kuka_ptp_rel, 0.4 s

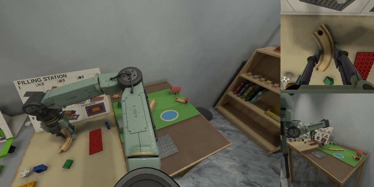R joints -11 105 -96 106 -77 80 85, 446 437 27, 0 0 -100, 50 -87 0, 39. Torso joints 619. Base. Camera 240 13 555, 75 11 -65, 15 -99 0

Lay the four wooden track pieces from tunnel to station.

PTP_REL {A1 7.50, A2 3.67, A3 7.54, A4 1.18, A5 5.74, A6 5.33, A7 -11.32}
GRIP(28.0)
